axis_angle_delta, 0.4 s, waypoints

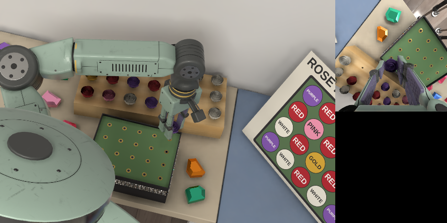R 632 -3 133, 0 0 -100, -92 40 0, 31. Base. Camera -137 -300 1261, 56 23 -79, 54 -83 13

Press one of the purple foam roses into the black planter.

position: 0.0 0.0 -1.6; gripper: 2.3
base: 0.0 0.0 0.0
